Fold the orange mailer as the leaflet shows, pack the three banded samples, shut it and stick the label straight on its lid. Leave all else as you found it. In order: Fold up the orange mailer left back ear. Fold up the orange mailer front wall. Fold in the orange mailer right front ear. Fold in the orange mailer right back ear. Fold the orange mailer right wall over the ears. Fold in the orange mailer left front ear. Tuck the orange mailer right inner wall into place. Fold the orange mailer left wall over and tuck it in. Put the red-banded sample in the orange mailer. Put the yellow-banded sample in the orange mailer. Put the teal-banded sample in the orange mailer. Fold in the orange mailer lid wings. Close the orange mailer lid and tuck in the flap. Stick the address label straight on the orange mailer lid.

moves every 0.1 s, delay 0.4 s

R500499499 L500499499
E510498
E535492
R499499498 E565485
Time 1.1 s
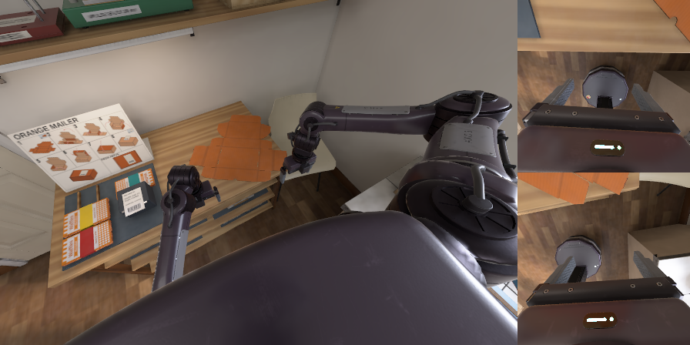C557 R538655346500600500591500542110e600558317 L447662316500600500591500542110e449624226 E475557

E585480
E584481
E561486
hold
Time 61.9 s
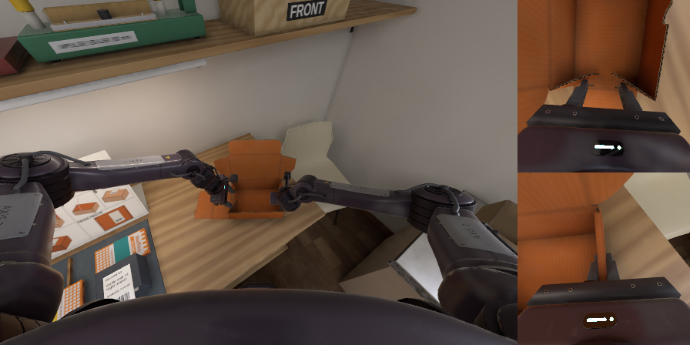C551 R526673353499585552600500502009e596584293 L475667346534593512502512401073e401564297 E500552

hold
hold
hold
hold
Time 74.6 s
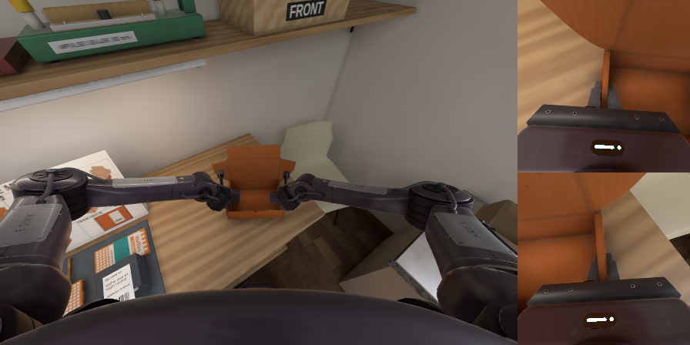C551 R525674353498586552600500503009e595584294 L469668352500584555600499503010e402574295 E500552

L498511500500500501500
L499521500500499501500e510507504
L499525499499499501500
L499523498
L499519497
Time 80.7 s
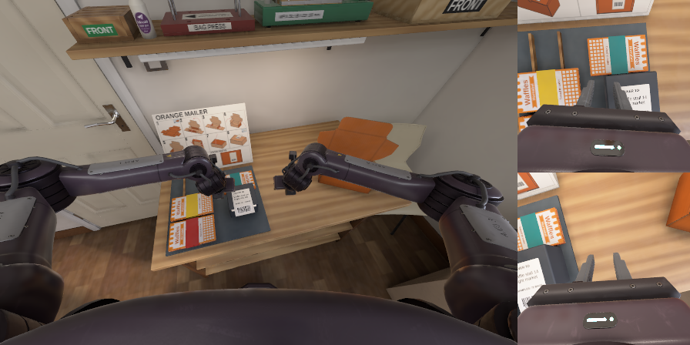C552 R528650352498589546600500505035e600576294 L465650349497588547600500506035e399566294 E500552

B471531525
B476526521
B481522517
B486516512
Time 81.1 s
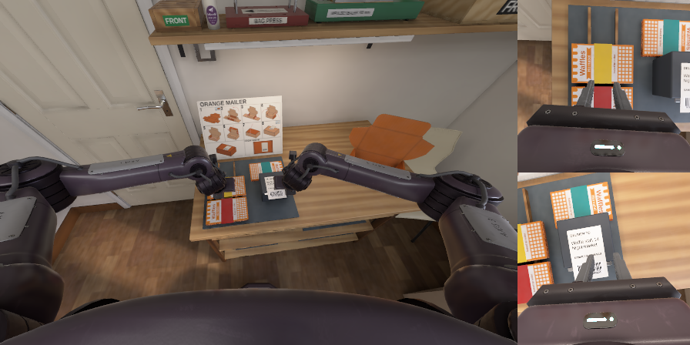C551 R528650353498589546600500505035e600576294 L466650349497588547600500506035e399566294 E500552

B492510507
hold
hold
hold
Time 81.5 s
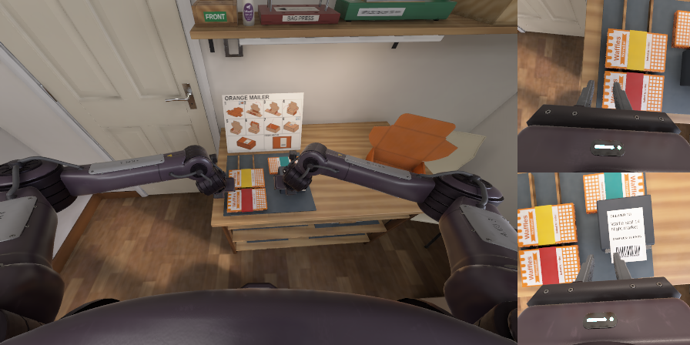C551 R528650353498589546600500505035e600576294 L466650349497588547600500506035e399566295 E500552

hold
hold
hold
hold
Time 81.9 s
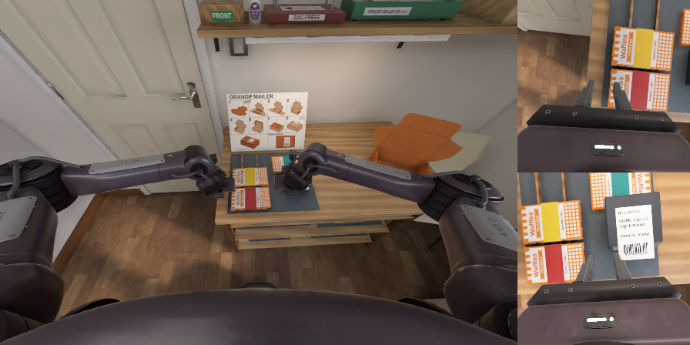C552 R528650352498589546600500505035e599576293 L465650349497589546600500506035e398566294 E500552

hold
hold
hold
R491513493493500500500 L492513494493500500500
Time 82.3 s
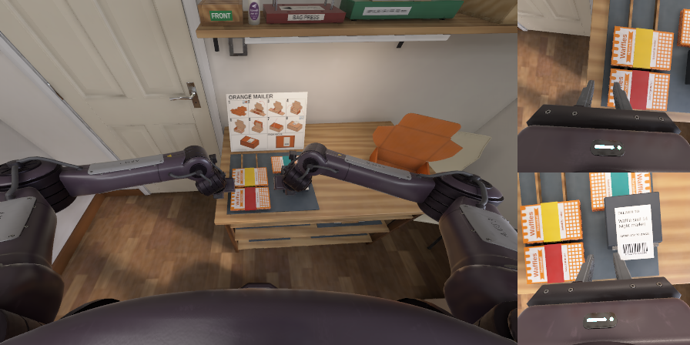C551 R528650352498589546600500505035e599576294 L465650349497588547600500506035e399566294 E500552

R483528489487500499500 L485528490487500499500
R487536493490500499500 L487536493490500499500
R495538497 L495538497
R501531498 L501531498e507511502
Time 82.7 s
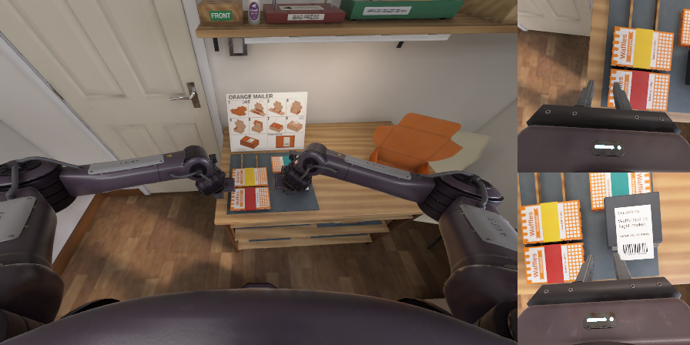C551 R526652352497591542600500506035e597577295 L464652348497590543600500506035e398567294 E500552

R501521497 L503520498
R494510498 L508509499
R487503498e487501506 L513503499
R490499499 L510499500
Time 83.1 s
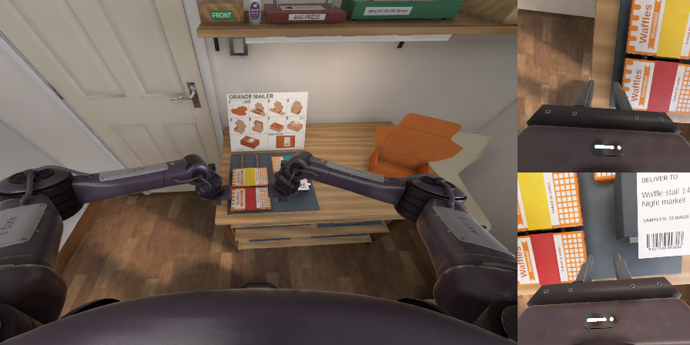C552 R523668349499594534600499505035e591583295 L461668346498594534600500506035e400572292 E500552

hold
hold
R495490499 L505490500
R495480499 L505480500
